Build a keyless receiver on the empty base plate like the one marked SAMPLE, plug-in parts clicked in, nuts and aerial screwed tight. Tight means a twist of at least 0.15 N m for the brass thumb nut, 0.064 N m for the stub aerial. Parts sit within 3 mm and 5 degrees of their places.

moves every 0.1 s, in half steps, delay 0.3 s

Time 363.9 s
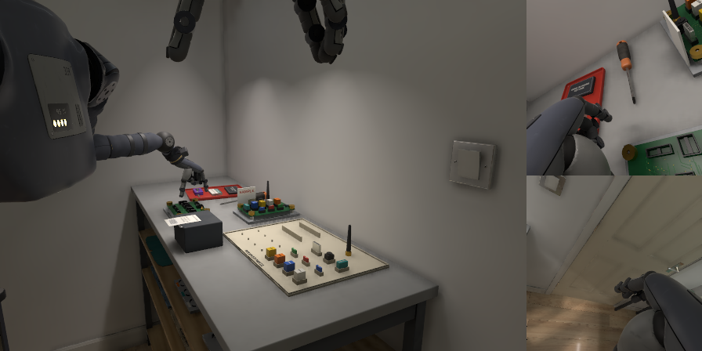C512 R493491323500600500600500505096t515488623i521606624m504606625r487607622l472604602e439475253 L434585573500600501426500432053t515501625i515408626m506456574r490460566l478461560e363534498

L568466421497506500500t500488500i500511500
L570474418497506500500i500505500
L570478418500506500500t500498500i500503500
L570482418500504500500t500502500i500502500e524500515
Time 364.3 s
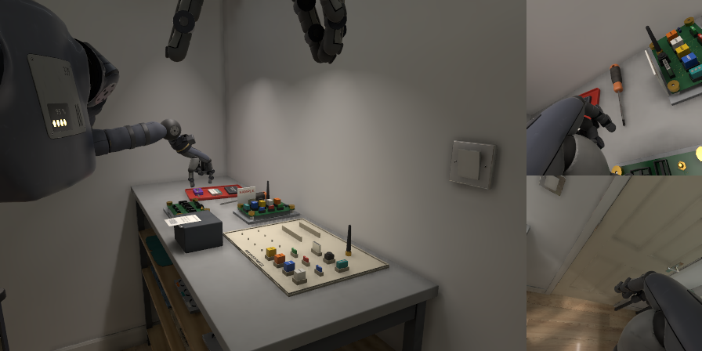C512 R493491323500600500600500505096t515488623i521606624m504606625r487607622l472604602e439475253 L446574559500600501424500435032t515486625i515421626m506456574r490460566l478461560e363534498

L571484416498504499500t501496499i501508499m500500499r500500499l501500499e530498520
L570488415498506499500t500499500i500501500m499500500r500501500l501500500
L570490415500506500500t500499500i500498500m499500500r500500501
L571492416500506500500m500500501r500500501
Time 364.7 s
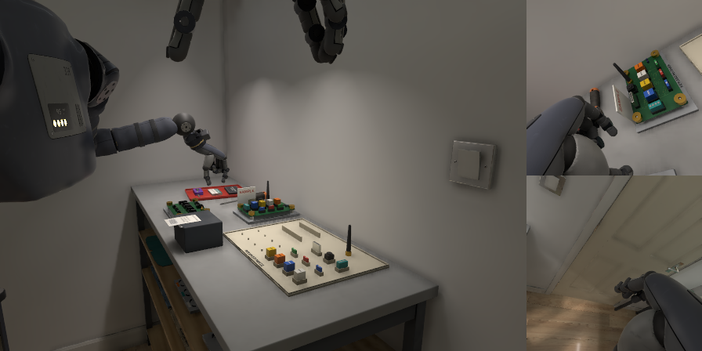C512 R493491323500600500600500505096t515488623i521606624m504606625r487607622l472604602e439475253 L462570541500600501422500438026t515483625i515426626m506457574r490460566l478461560e368534501

L570494418498506499500
L568496416497506500500
L570498415500506500500
L571500416500506500500
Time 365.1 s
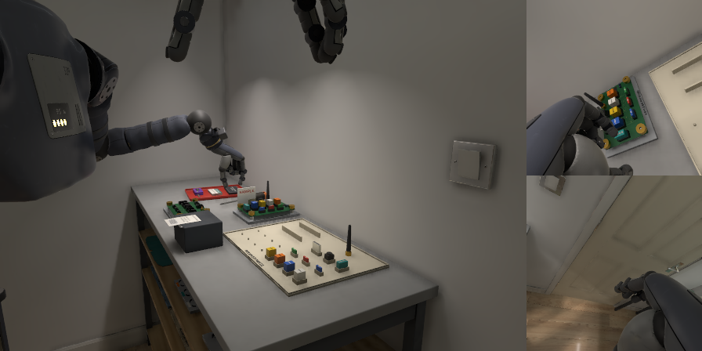C512 R493491323500600500600500505096t515488623i521606624m504606625r487607622l472604602e439475253 L476568524500600501420500441025t515481625i515426625m506457574r490460566l479461559e376535505

L571502416498506499500
L570504415498506499500
L569508412498506499500
L571508413498506499500
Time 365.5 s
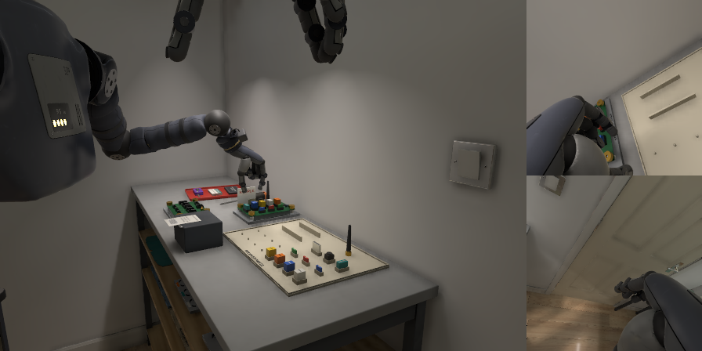C512 R493491323500600500600500505096t515488623i521606624m504606625r487607622l472604602e439475253 L493567504500600501417500444025t515481625i515425625m506457575r490460566l479461560e398535511

L571508413500506500500
L570510415500506500500
L570514415498506499500
L568518416498506499500
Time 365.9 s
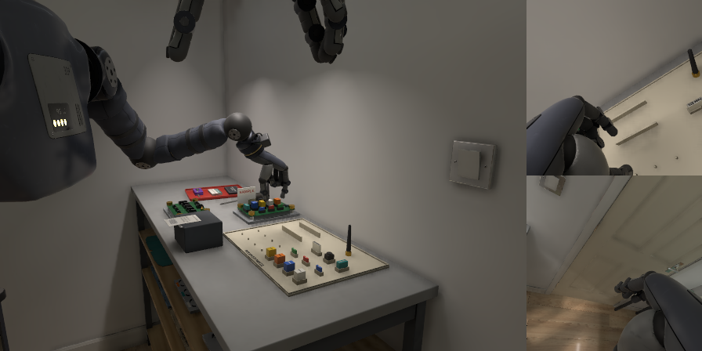C512 R493491323500600500600500505096t515488623i521606624m504606625r487607622l472604602e439475253 L509569485500600500415500448025t515481625i515425625m506457575r490460566l479461560e419544502

L568522416
L567526418500504500500
L566532419500506500500
L562544424500506497500
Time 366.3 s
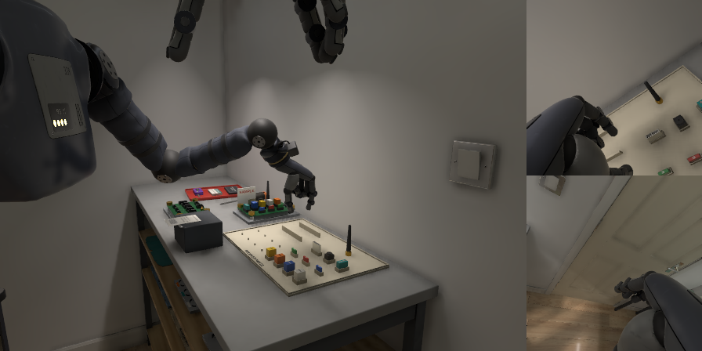C512 R493491323500600500600500505096t515488623i521606624m504606625r487607622l472604602e439475253 L525572467500600500413500452025t515481625i515425625m506457575r490460566l479461560e437550488

L556554432500504497500
L538554453
L519550474498502499500e508504479
L506532492
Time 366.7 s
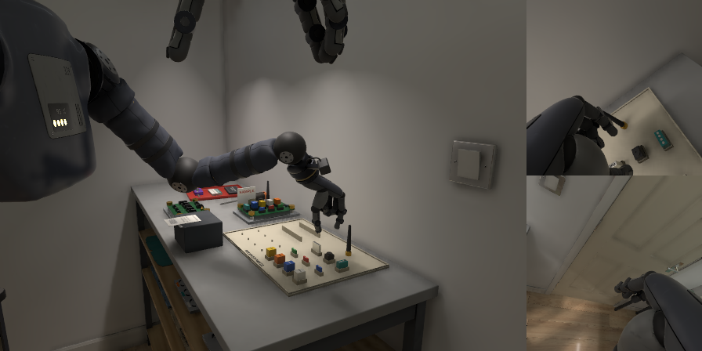C512 R493491323500600500600500505096t515488623i521606624m504606625r487607622l472604602e439475253 L538579451499600500411499455025t515481625i515425625m506457575r490460566l479461560e446551477

hold
hold
hold
L500520500
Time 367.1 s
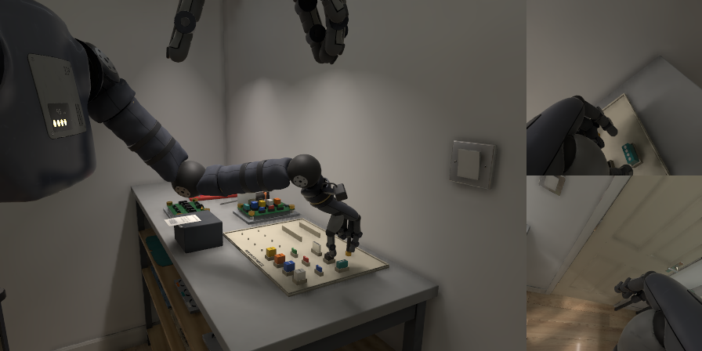C512 R493491323500600500600500505096t515488623i521606624m504606625r487607622l472604602e439475253 L544589444500600500410500456025t515481625i515425625m506457575r490460566l479461560e450552470

L500540500502500501500
L499536502
L499522502
L498510499
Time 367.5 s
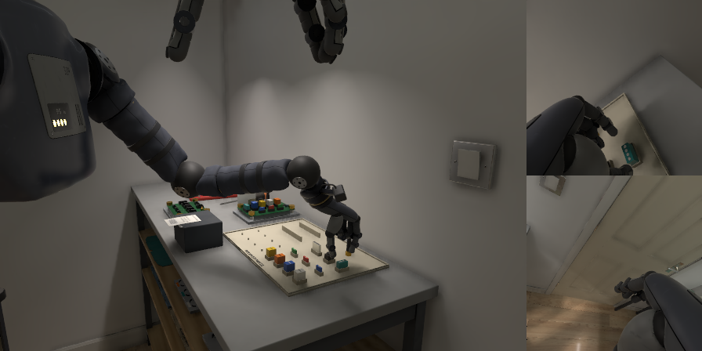C512 R493491323500600500600500505096t515488623i521606624m504606625r487607622l472604602e439475253 L544592444500600500410500456025t515481625i515425625m506457575r490460566l479461560e449553470

hold
L500500500
Lt500495500i500504500
Lt500494500i500505500
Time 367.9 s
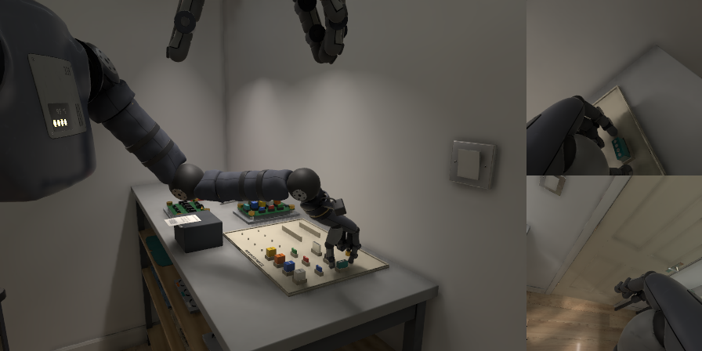C512 R493491323500600500600500505096t515488623i521606624m504606625r487607622l472604602e439475253 L543597444499600500410500456025t515481625i515425625m506457575r490460566l479461560e448554469

Li500505500
Lt500495500i500505500
Lt500496500i500505500
Lt500496500i500505500
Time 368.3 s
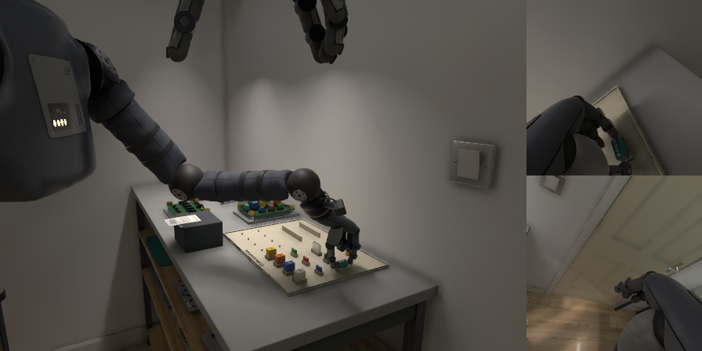C512 R493491323500600500600500505096t515488623i521606624m504606625r487607622l472604602e439475253 L543597444500600500410500456018t515476625i515430626m506457575r490460566l479461560e448554469

Lt500495500i500506500
Lt500494498i500507498m500500499r500500499
Lt502480493i503521493m500500497r500500497l500500498
Lt504467486i506532485l500500497
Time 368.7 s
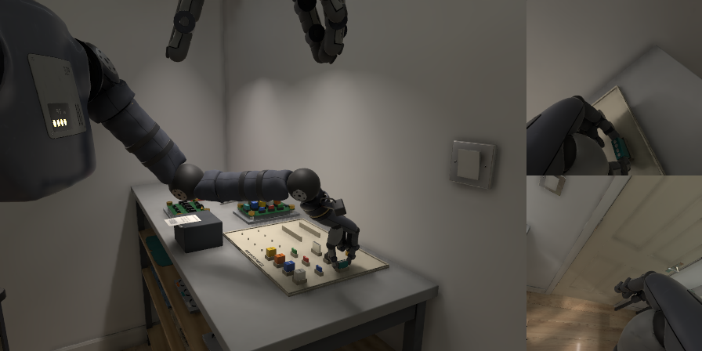C512 R493491323500600500600500505096t515488623i521606624m504606625r487607622l472604602e439475253 L543597444500600500410500456012t515472625i515434626m506457575r490460566l479461560e448554469

Lt504463483i507536482m500500497r500500497
Lt504463483i507537481m500500497r500500497l501500497
Lm500500497r500500497
Lm500500497r500500497l501499498
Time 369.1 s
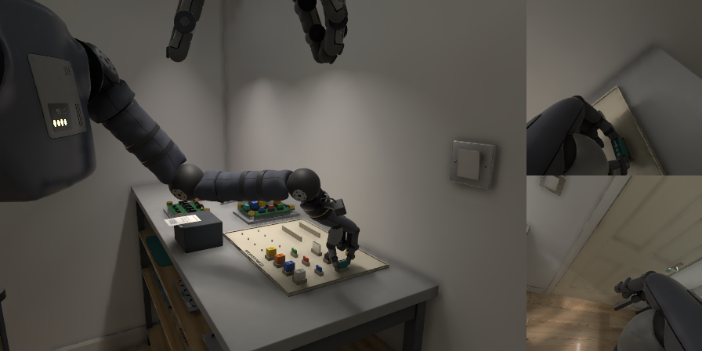C512 R493491323500600500600500505096t515488623i521606624m504606625r487607622l472604602e439475253 L543597444500600500410500456009t516470624i515436625m506456572r490460564l479461557e448554469

Lm500500497r500500497l500500498
L500496500
L498480503m500500497r500499497l500500498
L491460508
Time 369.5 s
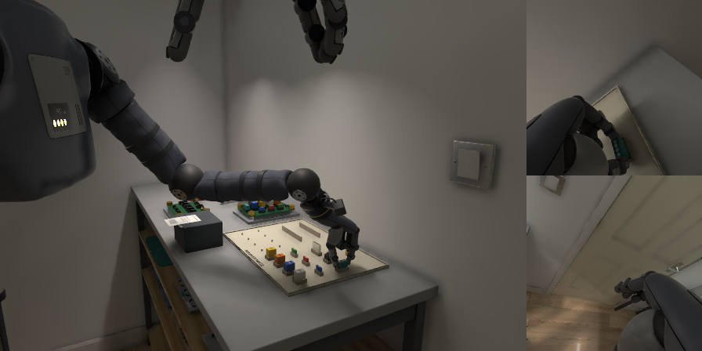C512 R493491323500600500600500505096t515488623i521606624m504606625r487607622l472604602e439475253 L543597444500600500410500456009t515470624i516436625m506456568r490460560l479460554e448554469

L469450531m500500497l500499499
L447452557
L433460572m500499498r499499499l500499499
L426470577e434490578
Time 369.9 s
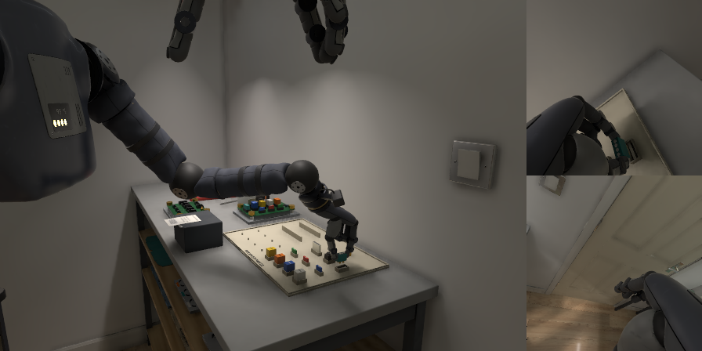C512 R493491322500600500600500505096t515488623i521606624m504606625r487607622l472604602e439475253 L540589447500600500410500456009t515470624i516436625m507456565r490459557l479460552e447553473

L425478579500500500500e427482580
L425482579r500498499l500499499
L426486577
L425488579
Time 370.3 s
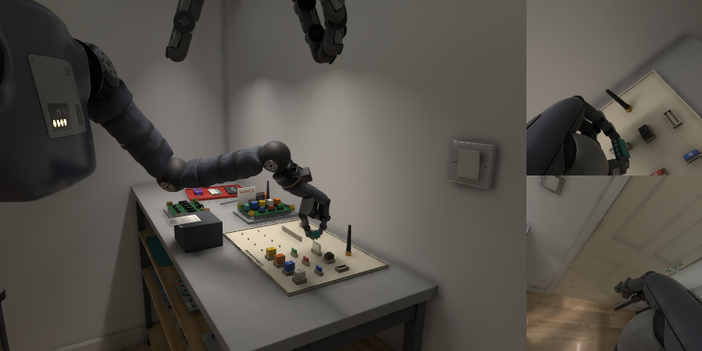C512 R493491323500600500600500505096t515488623i521606624m504606625r487607622l472604602e439475253 L527583462500600500410500456009t515470624i516436625m507455563r490459556l478459551e436552485

L424490580
L424492580
L425494579
L425494579
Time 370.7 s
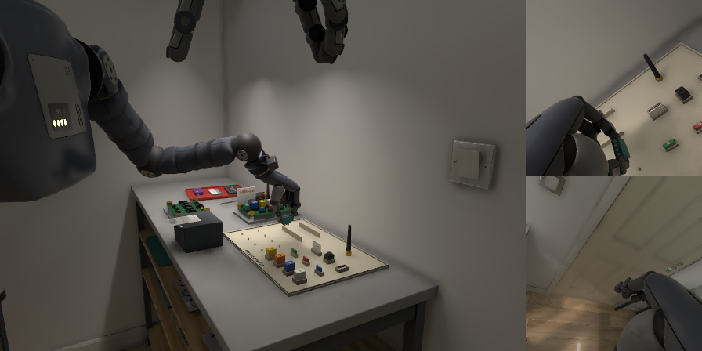C512 R493491323500600500600500505096t515488623i521606624m504606625r487607622l472604602e439475253 L508580481500600500410500456009t515470624i516436625m507455563r490457556l478458550e413543505

L426494577500500500500e403444525
L424498578e400468500
L422500579e400478487
L423498582
